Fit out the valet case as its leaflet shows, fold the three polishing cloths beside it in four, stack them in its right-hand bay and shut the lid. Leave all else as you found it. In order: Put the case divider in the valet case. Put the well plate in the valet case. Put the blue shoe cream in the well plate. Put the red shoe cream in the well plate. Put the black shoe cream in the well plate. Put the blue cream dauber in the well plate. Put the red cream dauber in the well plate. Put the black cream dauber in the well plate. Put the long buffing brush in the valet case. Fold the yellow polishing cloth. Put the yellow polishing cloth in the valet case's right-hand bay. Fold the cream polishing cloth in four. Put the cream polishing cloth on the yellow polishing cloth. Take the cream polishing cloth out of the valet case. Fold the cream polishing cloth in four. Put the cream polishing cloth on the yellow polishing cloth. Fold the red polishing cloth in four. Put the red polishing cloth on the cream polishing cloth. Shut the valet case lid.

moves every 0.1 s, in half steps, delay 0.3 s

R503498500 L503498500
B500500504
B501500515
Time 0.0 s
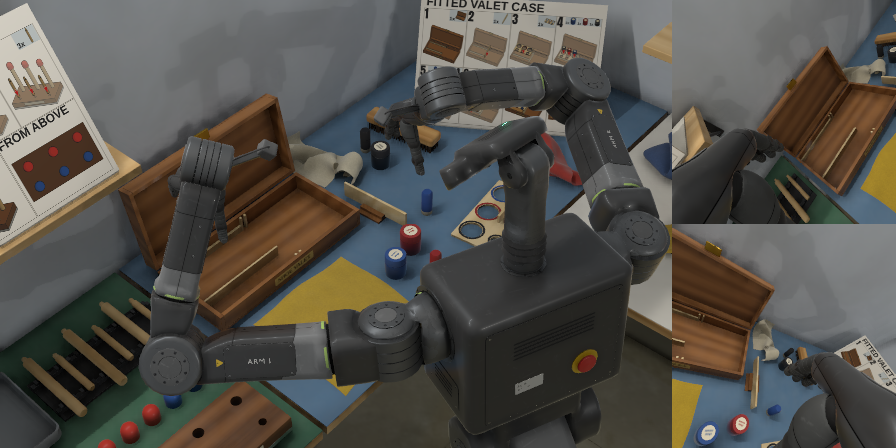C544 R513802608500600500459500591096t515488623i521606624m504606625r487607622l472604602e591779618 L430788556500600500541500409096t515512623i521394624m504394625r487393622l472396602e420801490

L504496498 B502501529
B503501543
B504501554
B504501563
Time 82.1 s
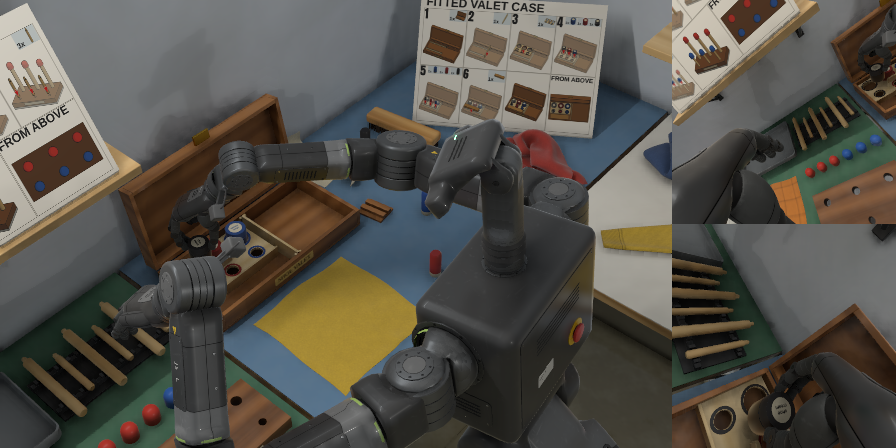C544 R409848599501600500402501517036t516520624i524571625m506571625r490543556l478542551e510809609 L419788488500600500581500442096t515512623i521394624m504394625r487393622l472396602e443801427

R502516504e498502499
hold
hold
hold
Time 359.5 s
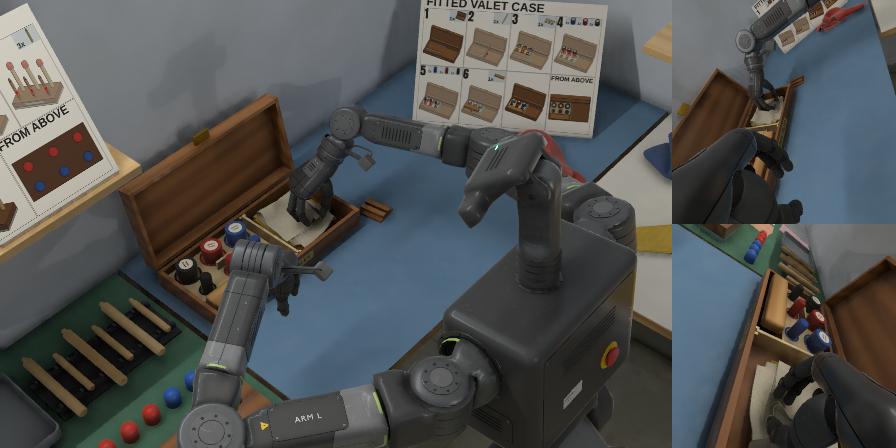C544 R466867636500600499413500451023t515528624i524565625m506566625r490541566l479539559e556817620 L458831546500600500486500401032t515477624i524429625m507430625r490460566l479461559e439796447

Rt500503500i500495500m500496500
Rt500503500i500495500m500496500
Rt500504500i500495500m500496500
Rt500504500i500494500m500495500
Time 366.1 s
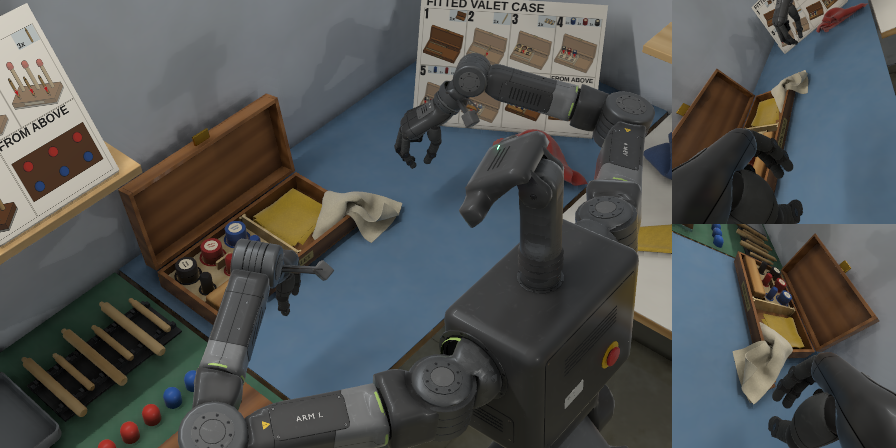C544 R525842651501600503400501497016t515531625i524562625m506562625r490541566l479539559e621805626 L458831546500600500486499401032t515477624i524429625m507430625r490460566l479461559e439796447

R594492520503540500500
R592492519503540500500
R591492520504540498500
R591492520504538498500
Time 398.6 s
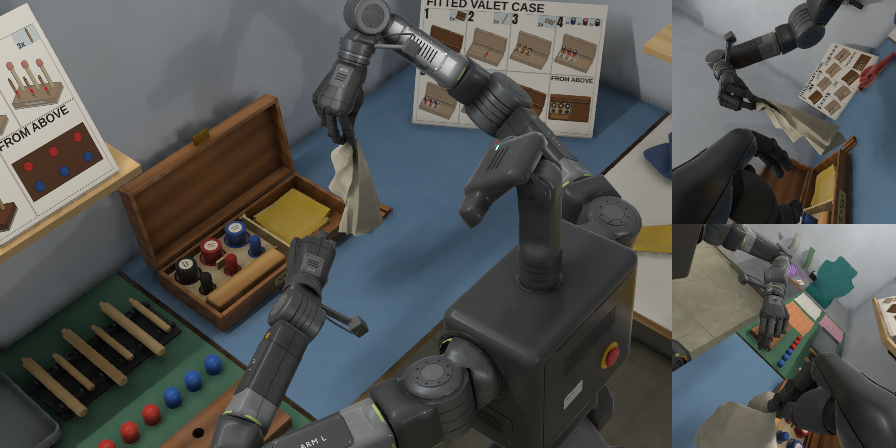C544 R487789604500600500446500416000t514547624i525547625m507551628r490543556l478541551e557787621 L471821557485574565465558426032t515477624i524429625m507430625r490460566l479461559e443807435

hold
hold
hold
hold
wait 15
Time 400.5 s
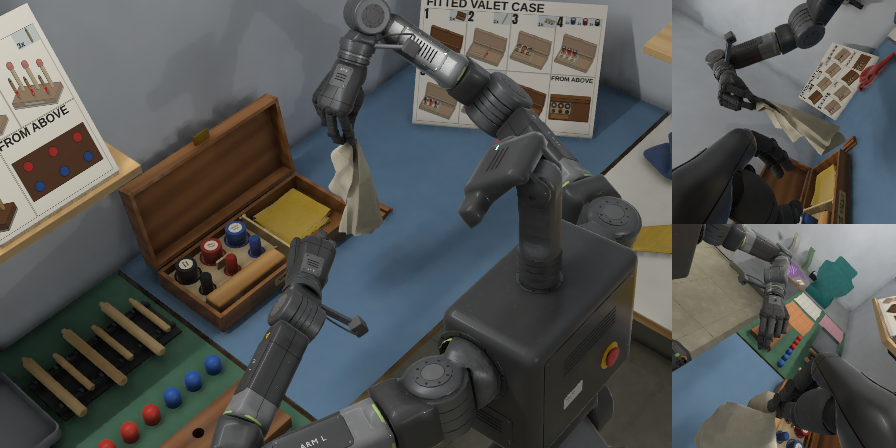C544 R487789604500600500446500416000t514548624i525547625m507551628r490543556l478541551e557787621 L471821557485574565465558426032t515477624i524429625m507430625r490460566l479461559e443807435

hold
hold
hold
hold
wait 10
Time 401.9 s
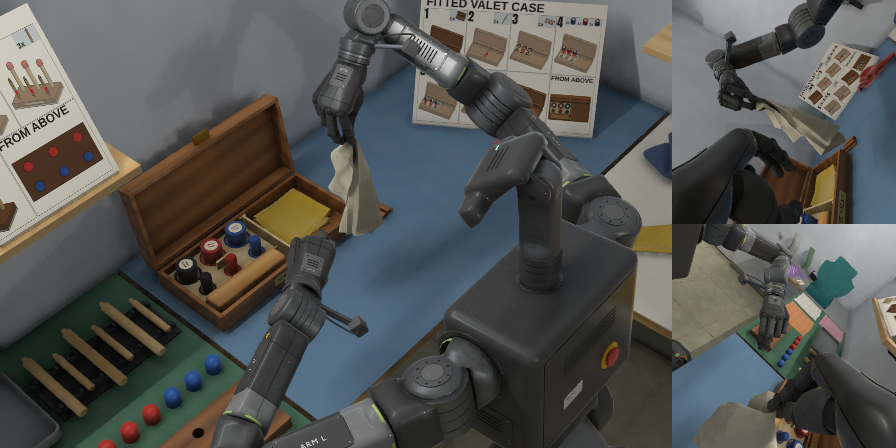C544 R487789604500600500446500416000t514548624i525547625m507551628r490543556l478541551e557787621 L471821557485574565465558426032t515477624i524429625m507430625r490460566l479461559e443807435

hold
hold
hold
hold
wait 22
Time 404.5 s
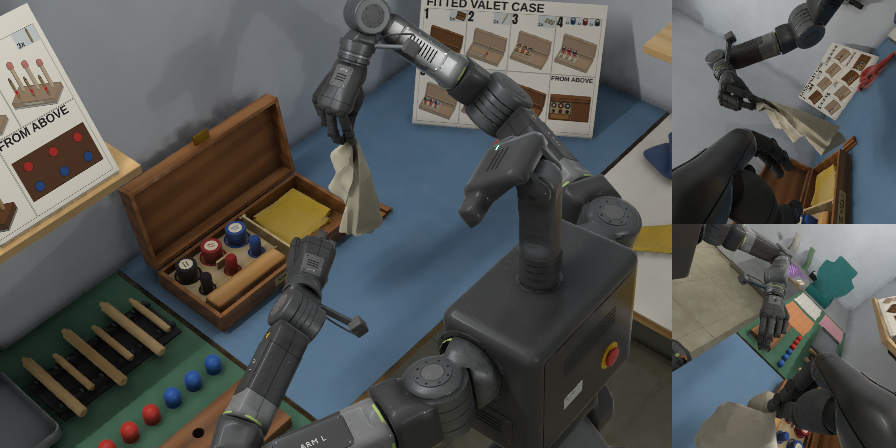C544 R487789604500600500446500416000t514548624i525547625m507551628r490543556l478541551e557787621 L471821557485574565465558426032t515477624i524429625m507430625r490460566l479461559e443807435

hold
hold
hold
hold
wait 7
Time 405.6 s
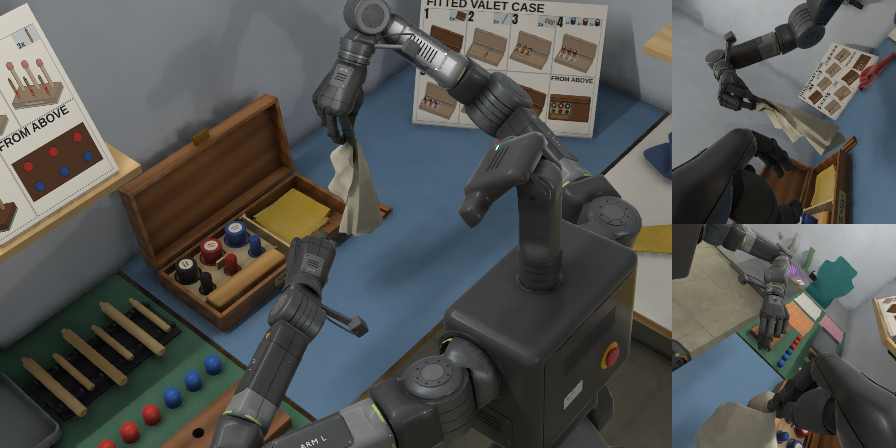C544 R487789604500600500446500416000t514548624i525547625m507551628r490543556l478541551e557787621 L471821557485574565465558426032t515477624i524429625m507430625r490460566l479461559e443807435

hold
hold
hold
hold
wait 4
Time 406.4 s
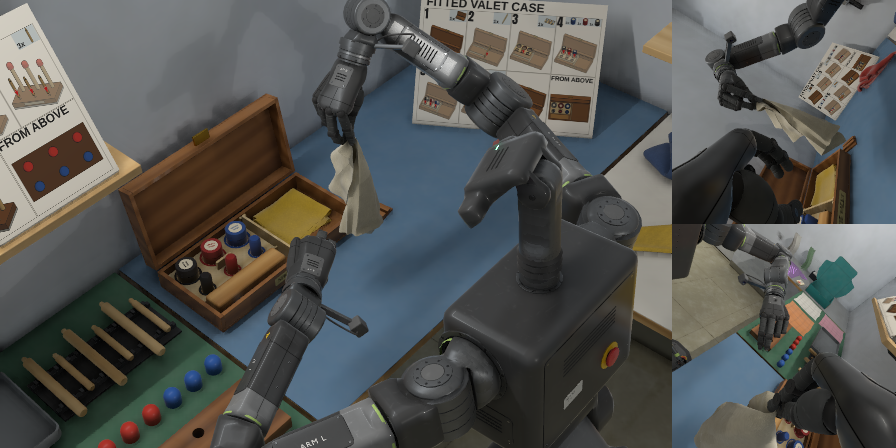C544 R487789604500600500446500416000t514548624i525547625m507551628r490543556l478541551e557787621 L471821557485574565465558426032t515477624i524429625m507430625r490460566l479461559e443807435

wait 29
R504498495 L497496500496502499500t500503500i500497500m500497500
R506498492500498500500 L492494501491504495500t500504500i500496500m500496500
R507498488 L486492502487506490500i500497500e498466506
R507498485500498500500 L483490499484508488500
R509498482500498500500 L477486500480510487500
R509498479500496500500 L476488501477512484500
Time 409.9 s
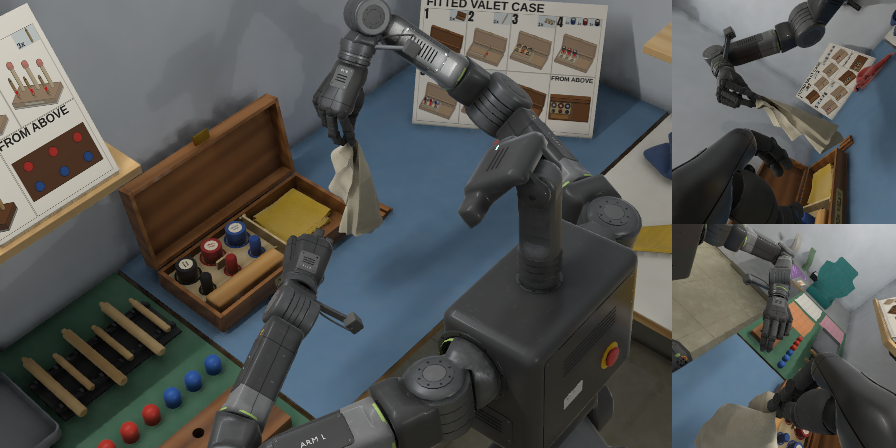C544 R487789603500600500446500416000t514548624i525547625m507551628r490543556l478541551e557787621 L470821557488577562465556425038t515480624i524426625m507427625r490460566l479461559e443805435

R509498479 L478486503475512483500
R509498479500496500500e506498502 L477486500477512484500
R509498479 L477486500477512484500
R509498479500498500500 L476488501477510484500
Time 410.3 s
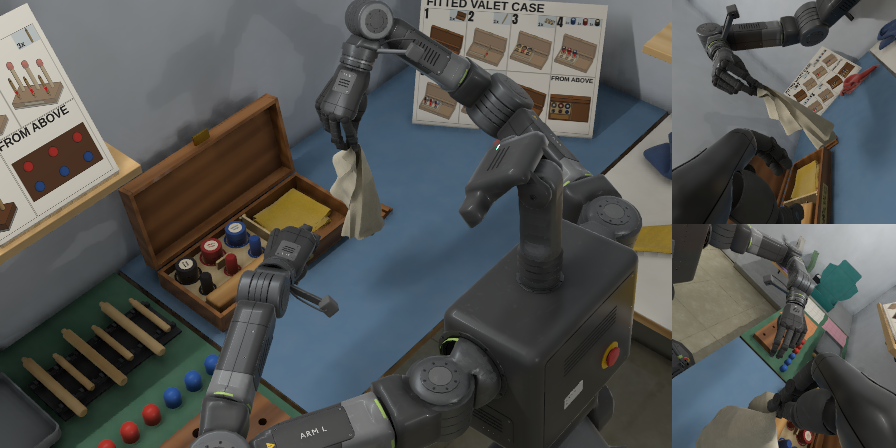C544 R488789600500600500448500414000t514548624i525547625m507551628r490543556l478541551e558787621 L465820557501586551465548420040t515481624i524426625m507426625r490460566l479461559e442799437

R509498479500496500500 L476486501475510483500
R509498479 L476488501475512483500
R509498479499496502500 L476488501477512484500
R509498479 L476490501477510484500
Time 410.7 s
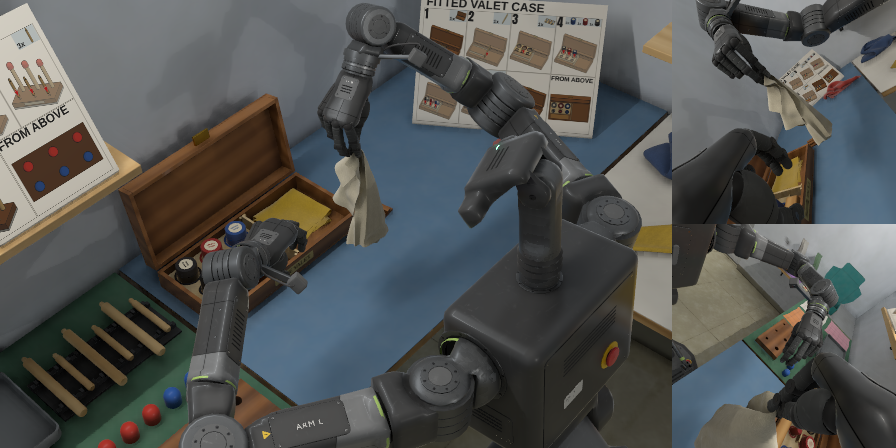C544 R489789595500600500450500414000t514548624i525547625m507551628r490543556l478541551e559787621 L460817557515592535463538415040t515481624i524426625m507426625r490460566l479461559e440798443

R510498480498498499500 L475488503477510484500
R510498480500496500500 L478488503477512484500e494482553
R509498479500496500500 L482488504478510483500
R509498479 L488490506476510481500
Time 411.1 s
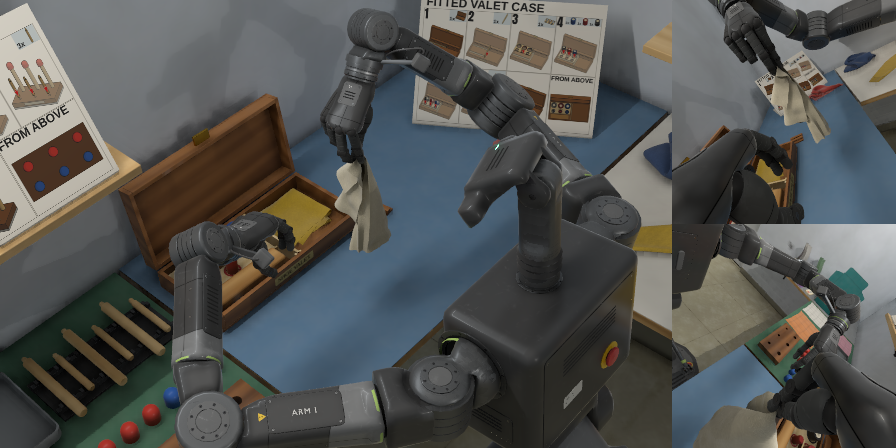C544 R491789591500600500452500412000t514548624i525547625m507551628r490543556l478541551e559788622 L455816556529594517460528413040t515481624i524426625m507426625r490460566l479461559e438797453

R509498479500498500500 L501490511478508480500
R509498479500496500500 L513490516479506478500
R509498479 L520490516482504478500
R509498479500496500500 L520492516483502476500
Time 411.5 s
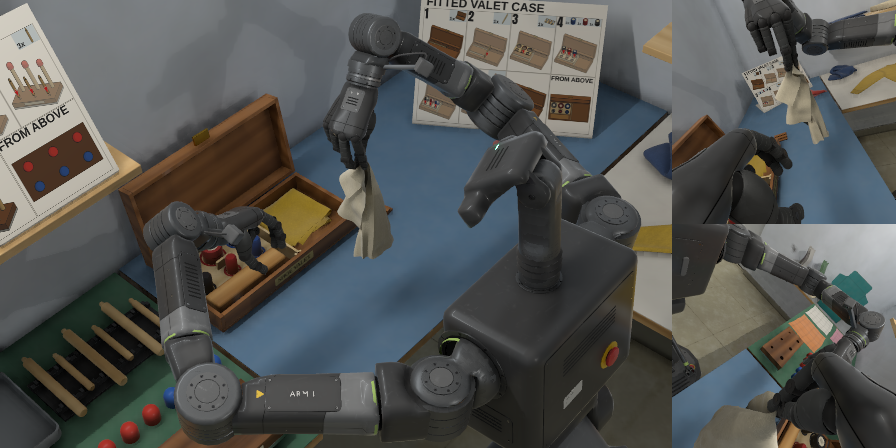C544 R492789587500600500454500411000t514548624i525547625m507551628r490543556l478541551e558789622 L452814556542591499456519412040t515481624i524426625m507426625r490460566l479461559e437794463

R509498479 L520492516481502475500
R509496479500496500500 L520492516481504475500
R509498479 L522492517480504477500
R509498479499496502500 L522492517480504477500e507518546
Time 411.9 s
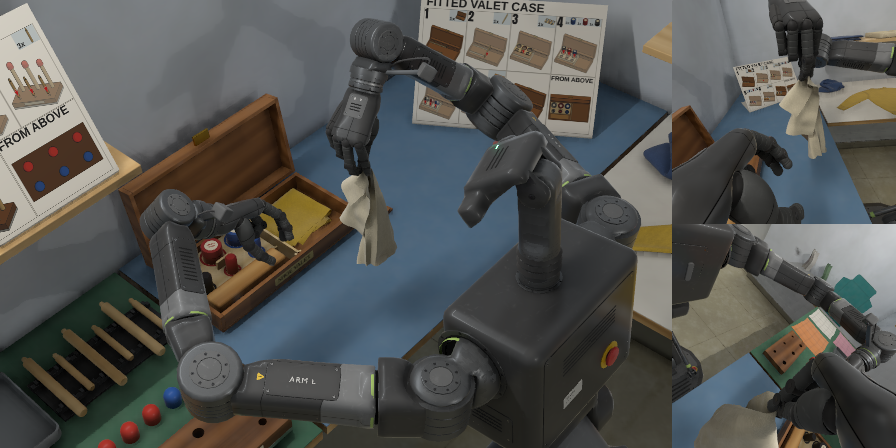C544 R493789582500600500456500410000t514548624i525547625m507551628r490543556l478541551e558789621 L455812559557581486457515411040t515481624i524426625m507426625r490460566l479461559e437795473

R510498477 L523492516483504476500e507528546
R510498477498498499500 L526492518483504476500e510532546
R509496479500496500500 L535494527483504479500e513528551
R509498479500496500500 L544498537485504483500e517528556
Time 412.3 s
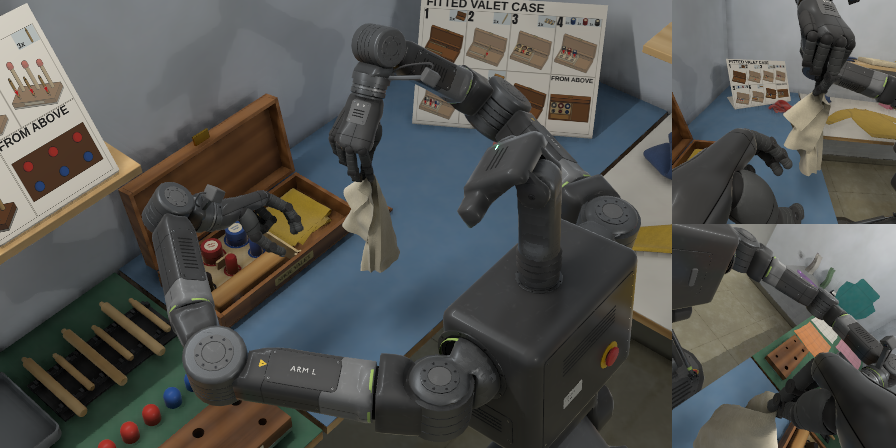C544 R494789578500600500458500409000t514548624i525547625m507551628r490543556l478541551e557789621 L460810563569567474456510411040t515481624i524426625m507426625r490460566l479461559e438797482

R508498481 L548500543488504486500
R508498483500498500500 L548498543491502488500
R506498487 L541498535492502491500
R504498488500498500500 L531498525494502495500
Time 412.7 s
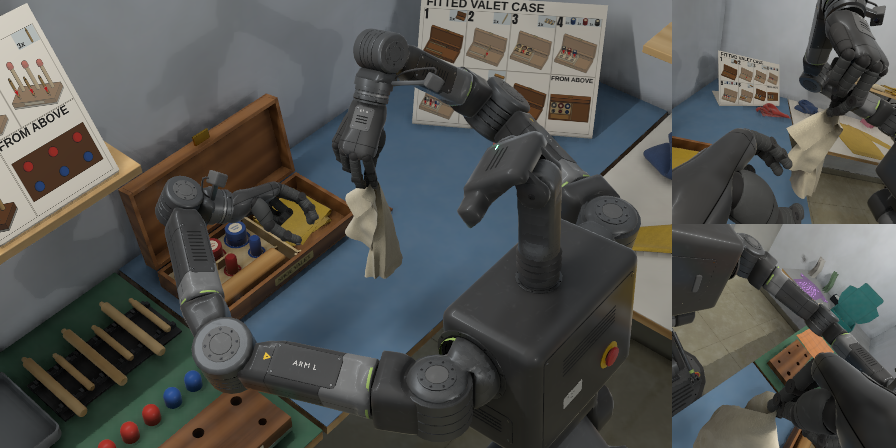C544 R496789574500600500460500408000t514548624i525547625m507551628r490543556l478541551e557790621 L467809569577554465455507411040t515481624i524426625m507426625r490460566l479461559e440803492

R503498492 L516500512
hold
hold
hold
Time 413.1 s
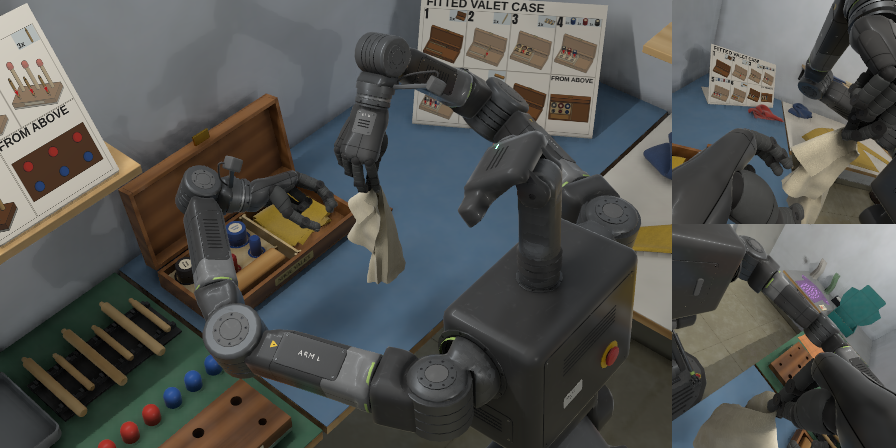C544 R497789571500600500461500408000t514548624i525547625m507551628r490543556l478541551e556789620 L475809575579547461453504412040t515481624i524426625m507426625r490460566l479461559e444805500

hold
hold
hold
hold
hold
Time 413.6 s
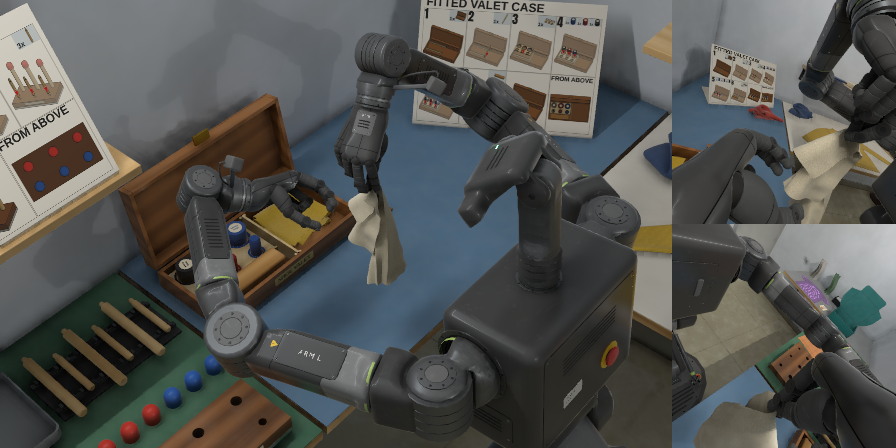C544 R497789571500600500461500408000t514548624i525547625m507551628r490543556l478541551e556790620 L475809576579547461454504411040t515481624i524426625m507426625r490460566l479461559e444805501

hold
hold
hold
hold
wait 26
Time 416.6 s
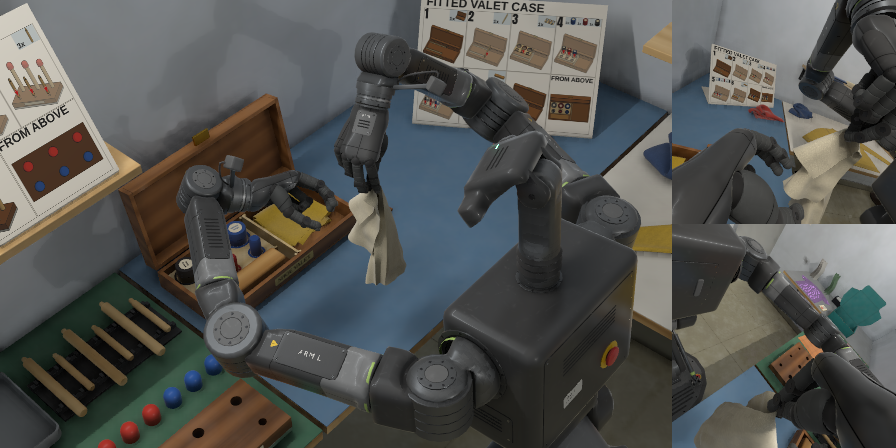C544 R497789571500600500461500408000t514548624i525547625m507551628r490543556l478541551e556790620 L475809576579547461454504411040t515481624i524426625m507426625r490460566l479461559e444805501

hold
hold
hold
hold
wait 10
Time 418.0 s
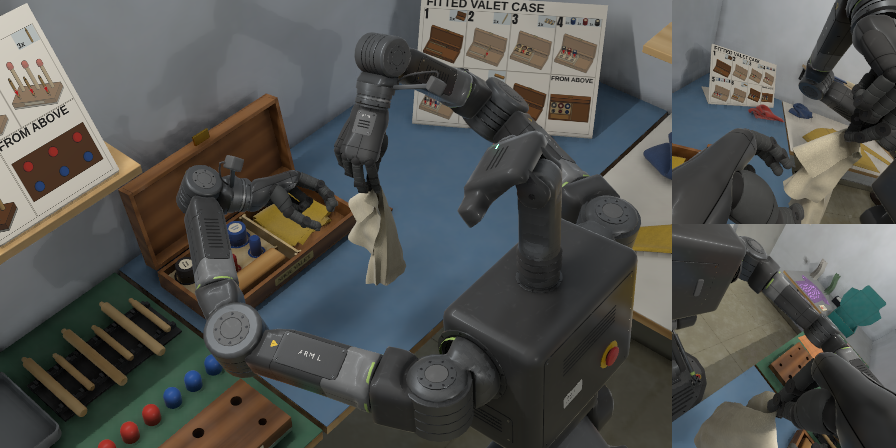C544 R497789571500600500461500408000t514548624i525547625m507551628r490543556l478541551e556790620 L475809576579547461454504411040t515481624i524426625m507426625r490460566l479461559e444805501

hold
hold
hold
hold
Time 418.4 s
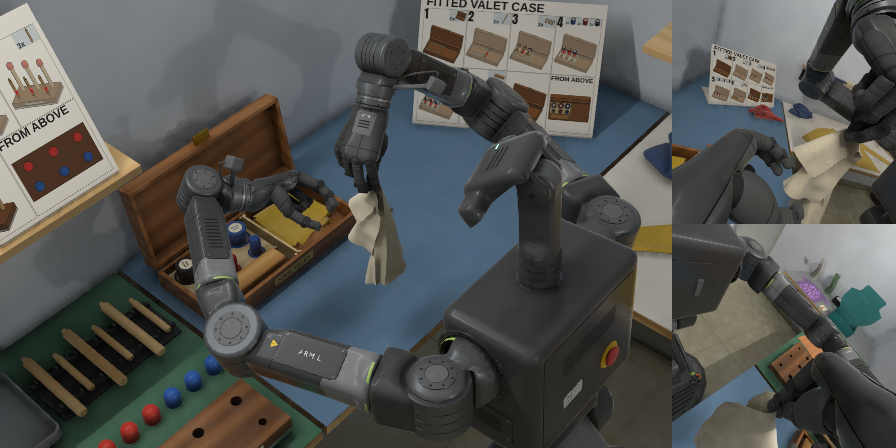C544 R497789571500600500461500408000t514548624i525547625m507551628r490543556l478541551e556790620 L475809576579547461454504411040t515481624i524426625m507426625r490460566l479461559e444805501

hold
hold
hold
hold
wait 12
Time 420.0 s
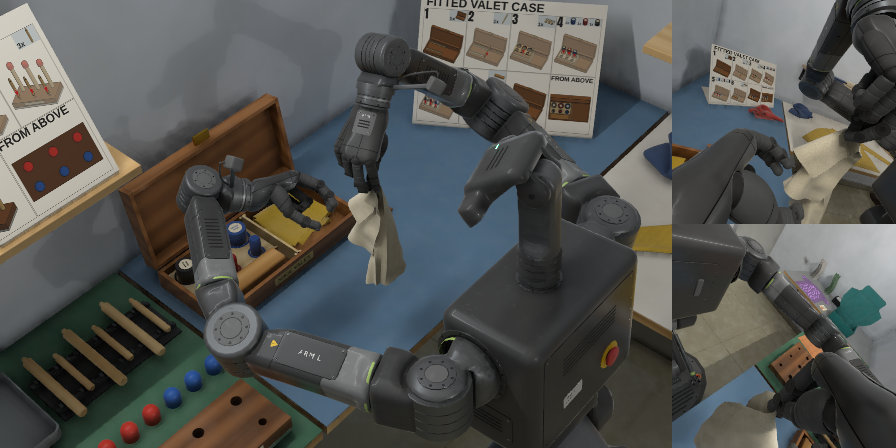C544 R497789571500600500461500408000t514548624i525547625m507551628r490543556l478541551e556790620 L475809576579547461454504411040t515481624i524426625m507426625r490460566l479461559e444805501

hold
hold
hold
hold
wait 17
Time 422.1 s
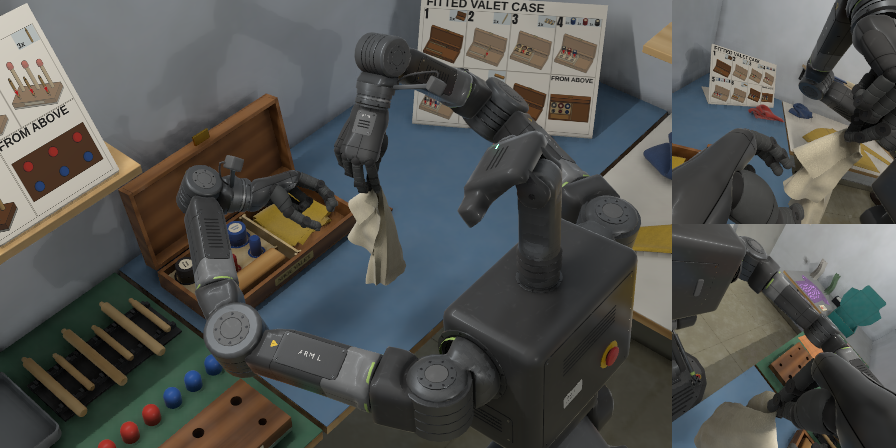C544 R497789571500600500461500408000t514548624i525547625m507551628r490543556l478541551e556790620 L475809576579547461454504411040t515481624i524426625m507426625r490460566l479461559e444805501

hold
hold
hold
hold
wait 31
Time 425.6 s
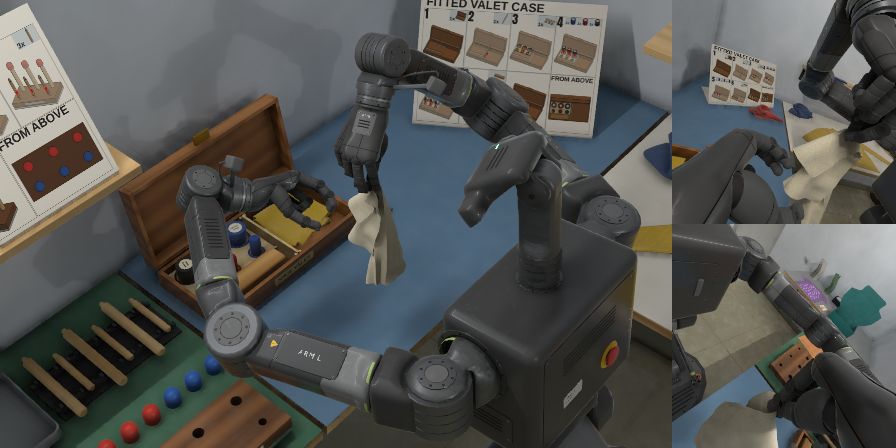C544 R497789571500600500461500408000t514548624i525547625m507551628r490543556l478541551e556790620 L475809576579547461454504411040t515481624i524426625m507426625r490460566l479461559e444805501

hold
hold
hold
hold
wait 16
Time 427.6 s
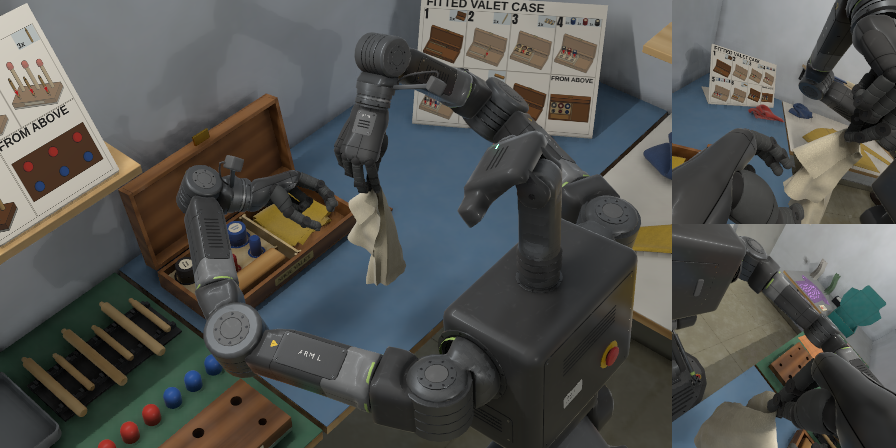C544 R497789571500600500461500408000t514548624i526547625m507551628r490543556l478541551e556790620 L475809576579547461454504411040t515481624i524426625m507426625r490460566l479461559e444805501

hold
hold
hold
hold
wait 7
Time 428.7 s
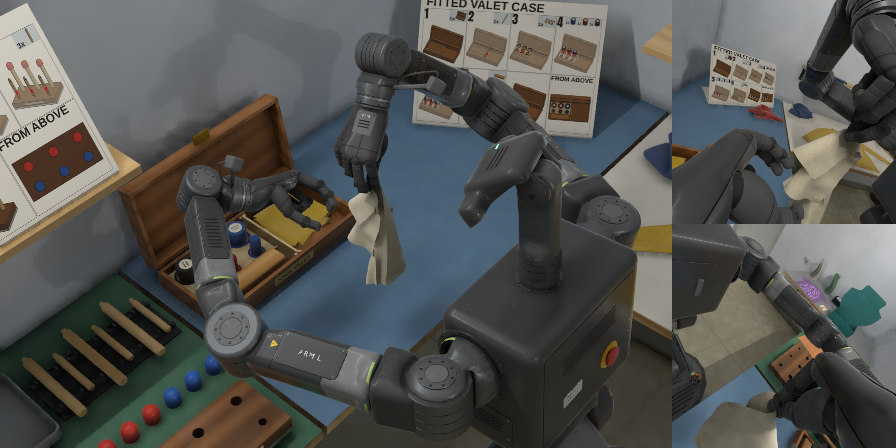C544 R497789571500600500461500408000t514548624i525547625m507551628r490543556l478541551e556790620 L475809576579547461454504411040t515481624i524426625m507426625r490460566l479461559e444805501

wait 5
L501496496500496497500t500494500i500505500m500505500e499514494
L501496493500490497500e494522485
L497496488498484499500i500505500m500505500
L494494485498480499500t500497500i500501500m500501500e487518459
L494494482498478499500t501490498i499505499m499505499r500500498l500500499
L494494482498474499500t500499500i500501500m500501500r500500499l500501500
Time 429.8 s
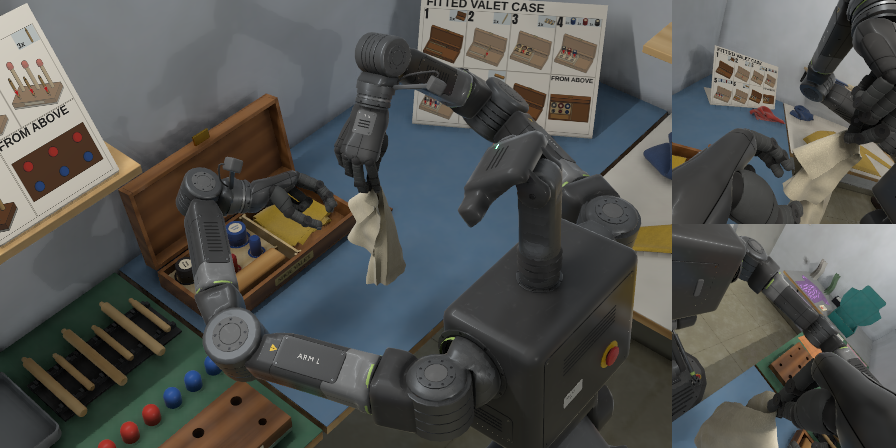C544 R497789571500600500461500408000t514548624i526547625m507551628r490543556l478541551e556790620 L475809575581546463457505410032t515477624i524429625m507429625r490460566l479461559e443807499

L494494482497472498500t500493498i499504499m500505499r500500498l500500499
L494494482498472496500t499504501i500499501m500499501r500500501l500500501
L494494482500474497500
L495494483498474499500
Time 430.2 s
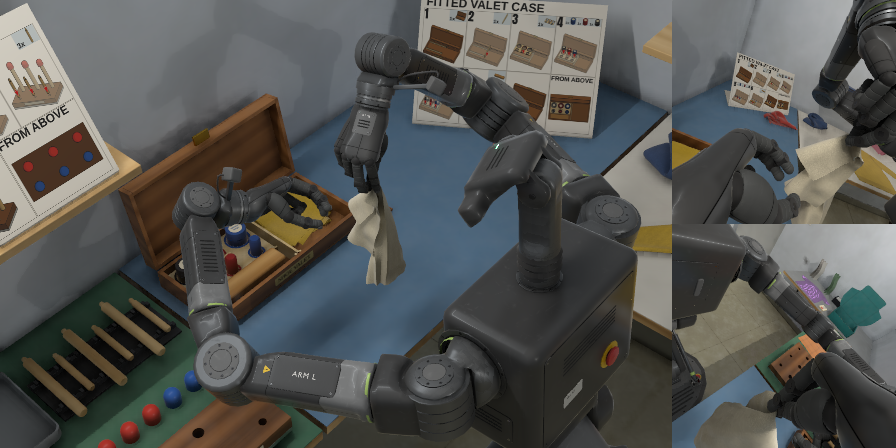C544 R497789571500600500461500408000t514548624i526547625m507551628r490543556l478541551e556789620 L473808573586545476471504404021t516470623i523434625m506433625r490460565l479461559e440810489

L495494483497472498500m500499500
L496494482497472498500
L495494481497474498500
L495494481498474499500
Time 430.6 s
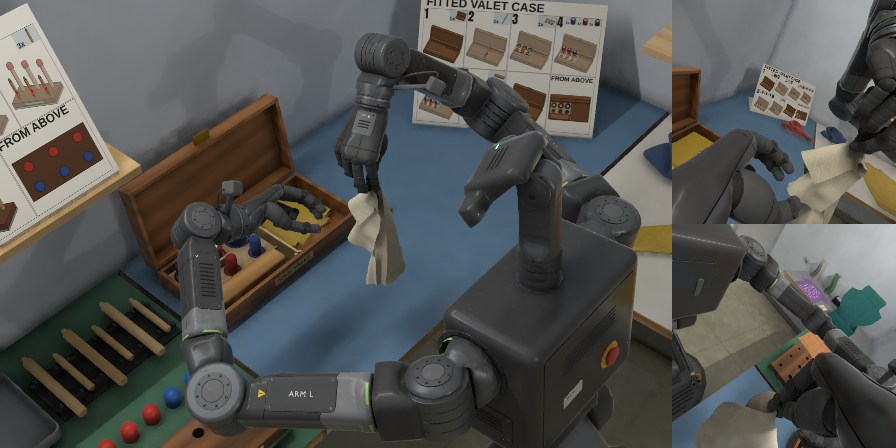C544 R497789571500600500461500408000t514548624i526547625m507551628r490543556l478541551e556789620 L472807570590543493491503400025t515473624i523433626m506433626r490460566l478461560e438812476

L497494485500474497500e500488444
L501494486500474497500
L507492488500472497500
L512492491500472497500
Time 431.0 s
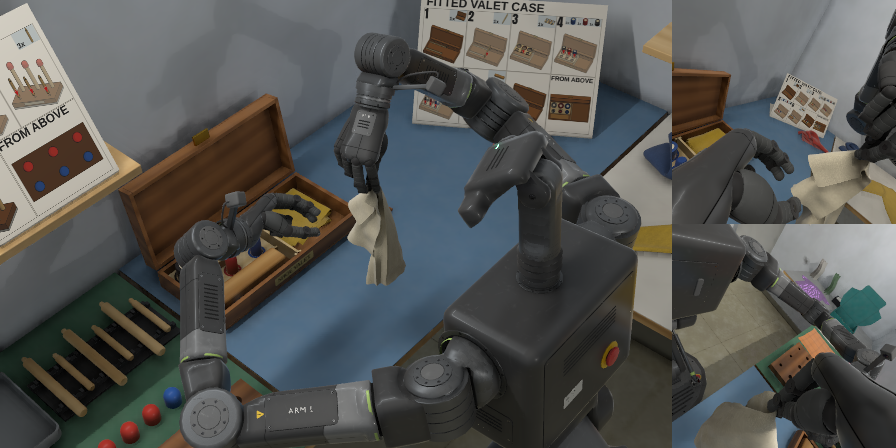C544 R497789571500600500461500408000t514548624i526547625m507551628r490543556l478541551e556790620 L470806567590542510511501401026t515474624i523433626m506432625r490460566l478461560e437811464

L513492493501474498500
L515492494502474497500
L515494494502472497500
L518492494502472497500
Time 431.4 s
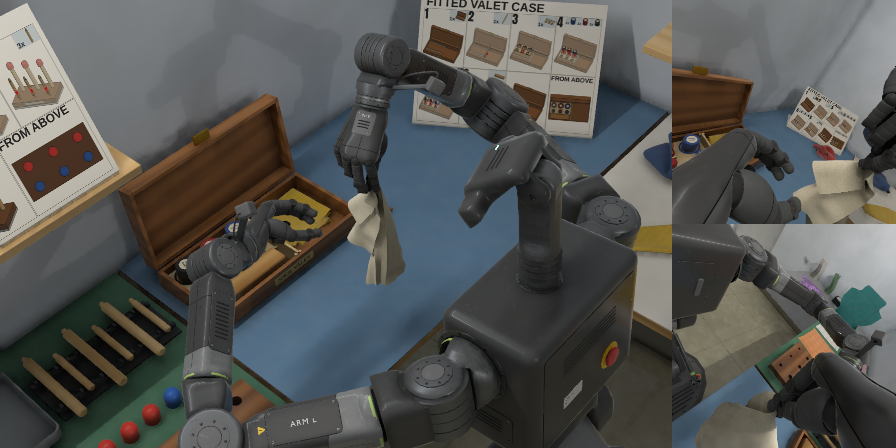C544 R497789571500600500461500408000t514548624i526547625m507551628r490543556l478541551e556790620 L471805565587540528530500405026t515474624i523433626m506432625r490460566l478461560e438808453

L518492494501474498500
L518492494501474498500
L516492492502474497500
L518492494502474497500
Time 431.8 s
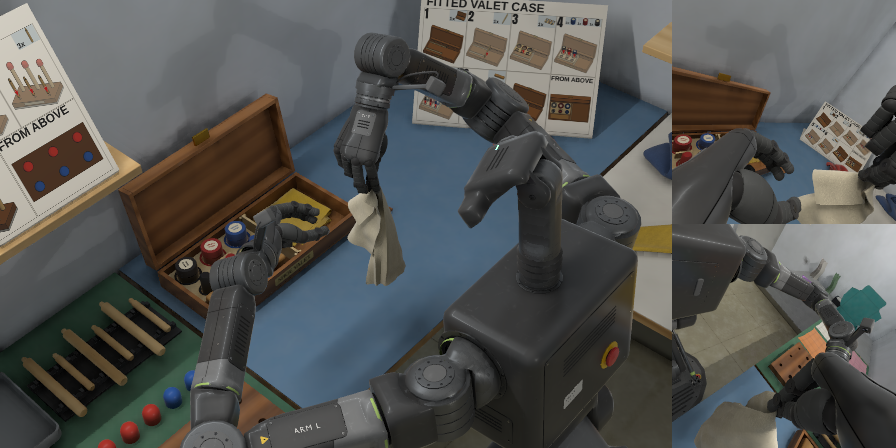C544 R496789571500600500461500408000t514548624i526547625m507551628r490543556l478541551e556790620 L473804564581537545548501412026t515474624i523433626m506432625r490460566l478461560e440804445

L518494494502474497500
L519492495502472497500
L518492494502472497500e499506502
L517490495502472497500
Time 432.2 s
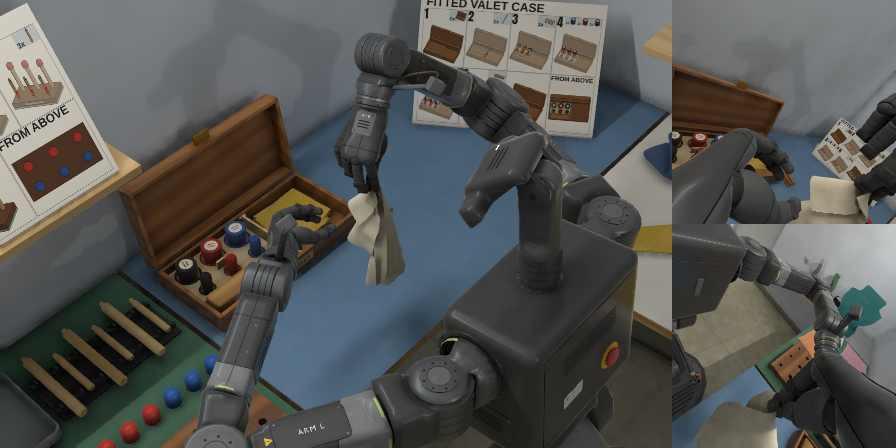C544 R497789571500600500461500408000t514548624i526547625m507551628r490543556l478541551e556790620 L476802563572535560564501423026t515474624i523433626m506432625r490460566l478461560e441799440

L515492497502474497500
L515492497502478497500
L512494497501482498500
L510494497500488500500
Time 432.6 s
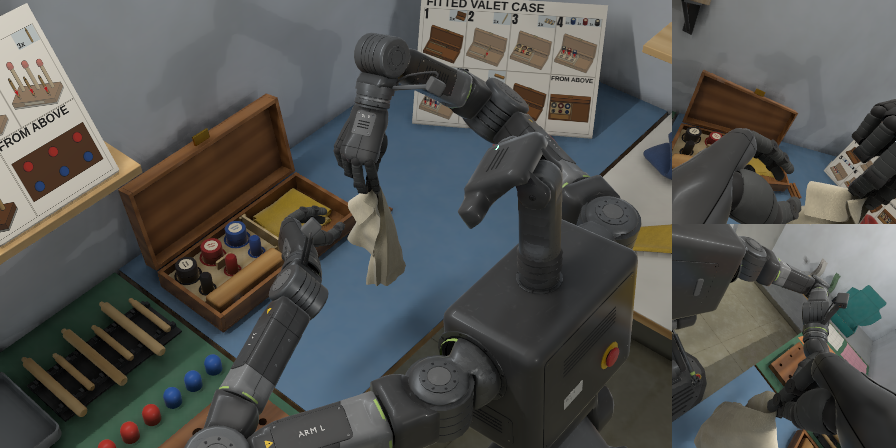C544 R497789571500600500461500408000t514548624i526547625m507551628r490543556l478541551e556790620 L478801563559533573578501437026t515474624i523433626m506432625r490460566l478461560e441800440

L507496501500494500500
L504498501
hold
hold
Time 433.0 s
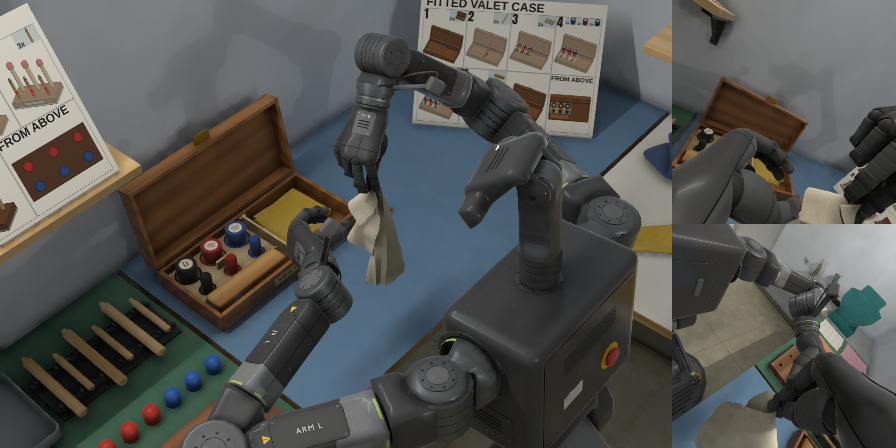C544 R497789571500600500461500408000t514548624i526547625m507551628r490543556l478541551e556790620 L480800562549531581585500448026t515474624i523433626m506432625r490460566l478461560e440801444

hold
hold
hold
hold
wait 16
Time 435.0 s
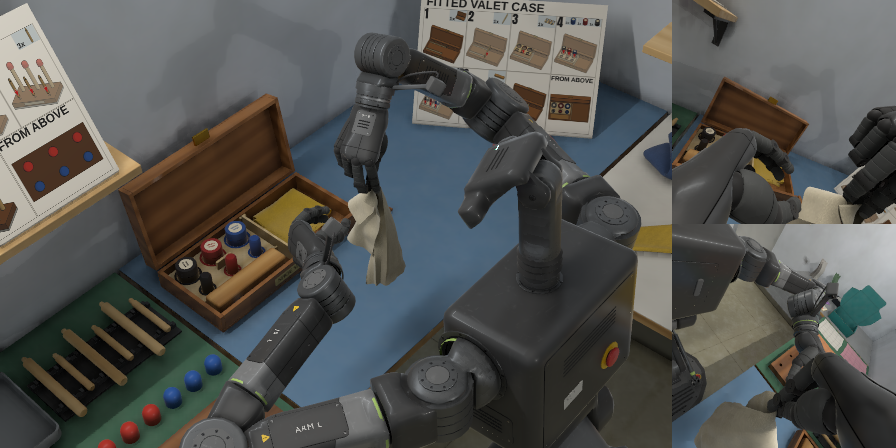C544 R497789571500600500461500408000t514548624i526547625m507551628r490543556l478541551e556790620 L480800562549531581586500449026t515474624i523433626m506432625r490460566l478461560e440801445

hold
hold
hold
hold
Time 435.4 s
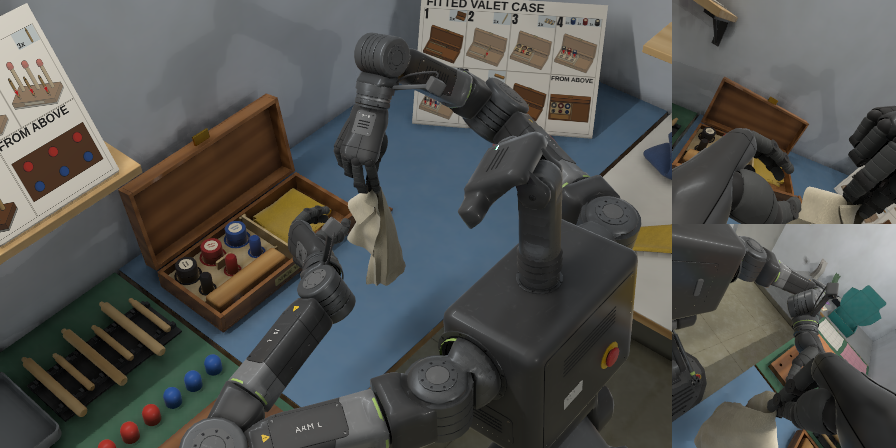C544 R497789571500600500461500408000t514548624i526547625m507551628r490543556l478541551e556790620 L480800562549531581586500449026t515474624i523433626m506432625r490460566l478461560e440801445

hold
hold
hold
hold
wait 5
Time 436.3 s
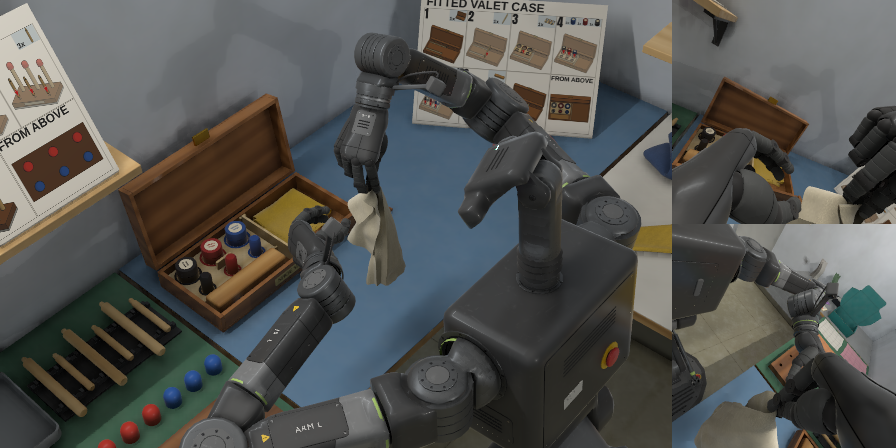C544 R497789571500600500461500408000t514548624i526547625m507551628r490543556l478541551e556790620 L480800562549531581586500449026t515474624i523433626m506432625r490460566l478461560e440801445

hold
hold
hold
hold
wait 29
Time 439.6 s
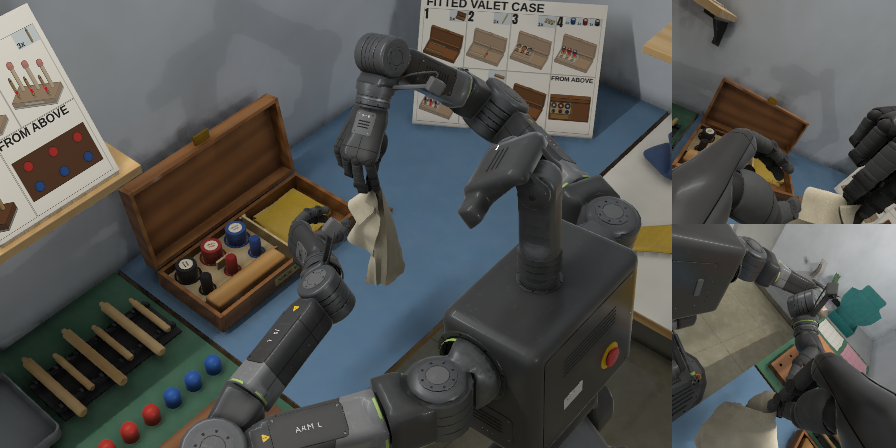C544 R497789571500600500461500408000t514548624i526547625m507551628r490543556l478541551e556790620 L480800562549531581586500449026t515474624i523433626m506432625r490460566l478461560e440801445

hold
hold
hold
hold
hold
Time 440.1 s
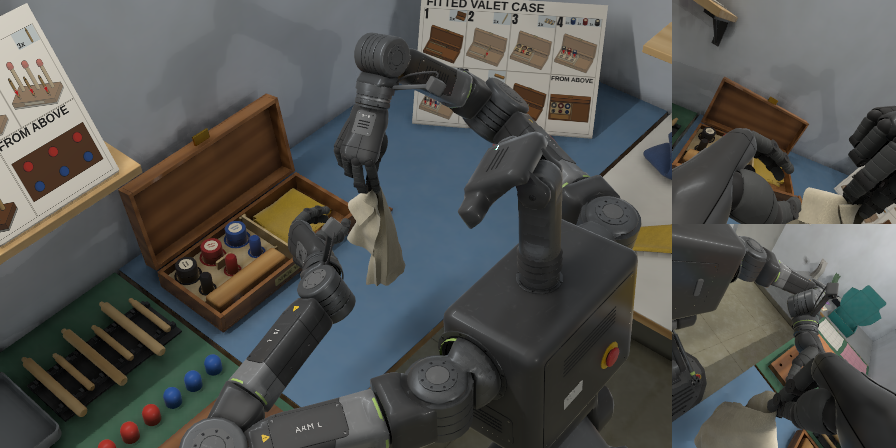C544 R497789571500600500461500408000t514548624i526547625m507551628r490543556l478541551e556790620 L480800562549531581586500449026t515474624i523433626m506432625r490460566l478461560e440801445

hold
hold
hold
hold
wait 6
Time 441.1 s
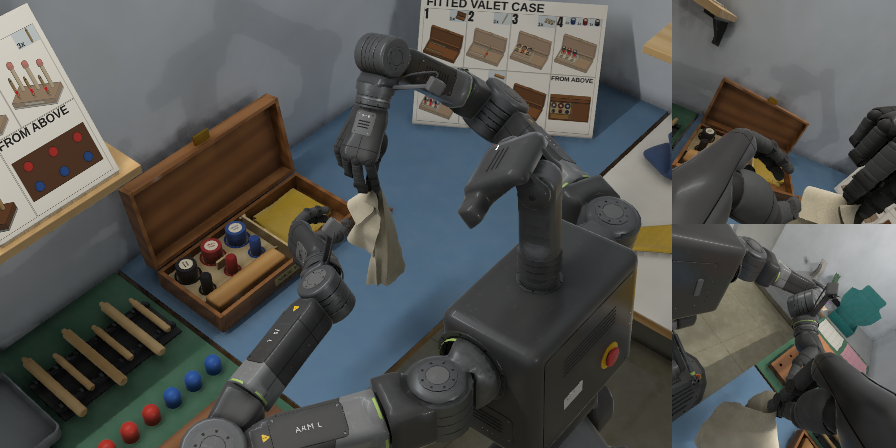C544 R497789571500600500461500408000t514548624i526547625m507551628r490543556l478541551e556790620 L480800562549531581586500449026t515474624i523433626m506432625r490460566l478461560e440801445

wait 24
L503500500502502504500t500503500i500498500m500498500
L501502498505504509500t500508500i500492500m500492500
L498504499509506515500t500513500i500487500m500487500
L500506497511506521500t500512500i500488500m500489500
L500510497513508526500
L501512496517510531500
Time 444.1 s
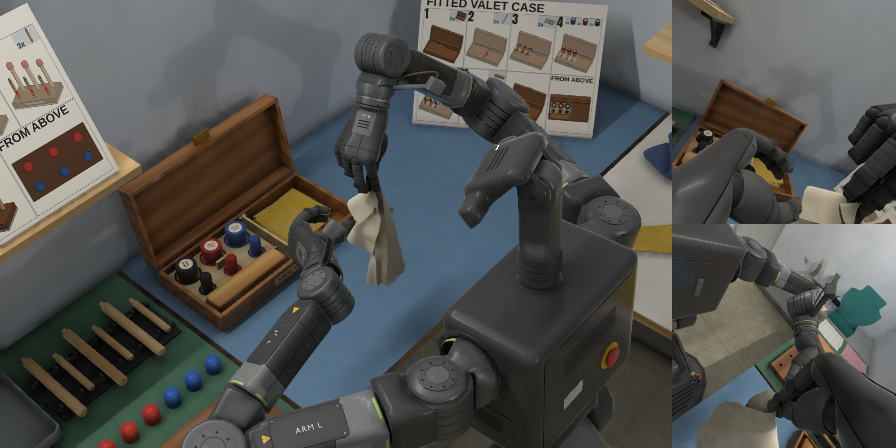C544 R497789571500600500461500408000t514548624i526547625m507551628r490543556l478541551e556790620 L480801562549531581585503447032t515477625i523430626m506430626r490460566l478461560e440802444

L499512494518512532500m500499500
L499512494518512532500
L498512496518512532500
L500510497518512532500e510520485
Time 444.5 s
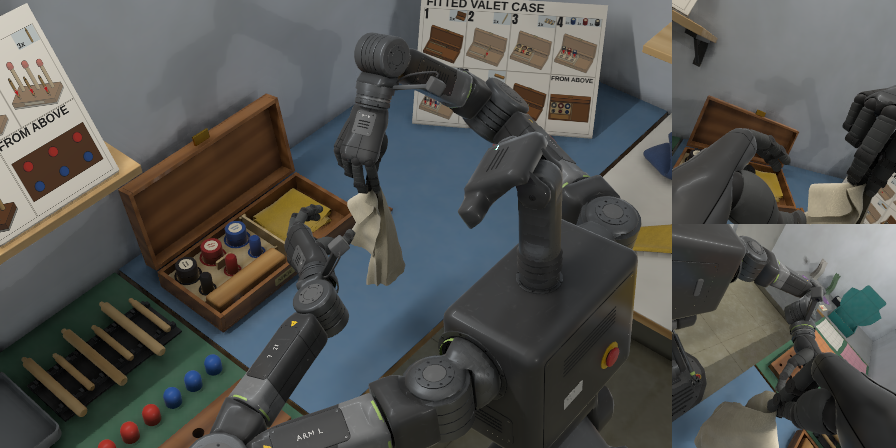C544 R497789571500600500461500408000t514548624i526547625m507551628r490543556l478541551e556790620 L479803562548533581579523444055t515488625i523418626m506419626r490460566l478461560e441806440

L498510496518512532500
L498512496518512532500
L500514497518512532500
L500512497518512532500
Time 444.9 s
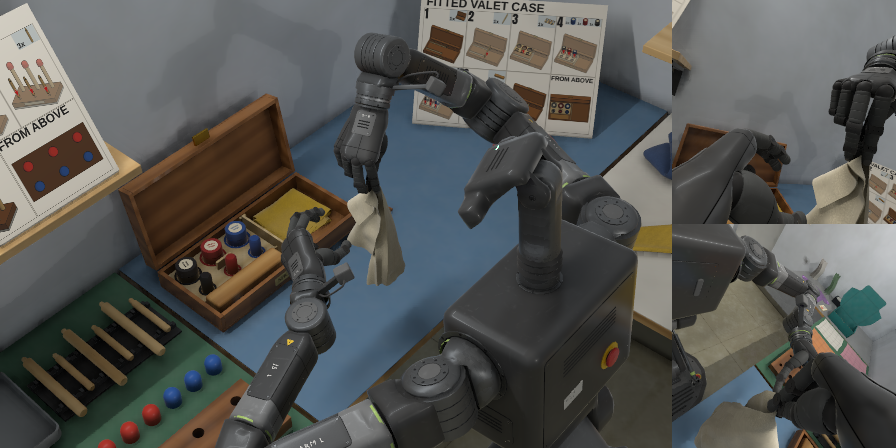C544 R497789571500600500461500408000t514548624i526547625m507551628r490543556l478541551e556790620 L478806561548533582566548442055t515489624i523418626m506418626r490460566l478461560e443811436

L500512497518512532500
L500512497518512532500
L500512497518512532500
L498512496518512532500
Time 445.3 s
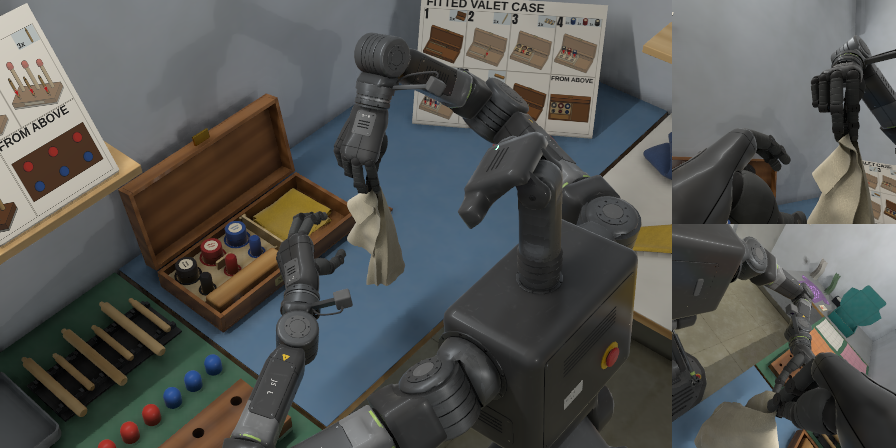C544 R497789571500600500461500408000t514548624i526547625m507551628r490543556l478541551e556790620 L478809560547534582547569445055t515489624i523418626m506418626r490460566l478461560e446819433

L498512496518512532500
L498512496518510532500
L498512496518510532500
L500512497518512532500e531560532
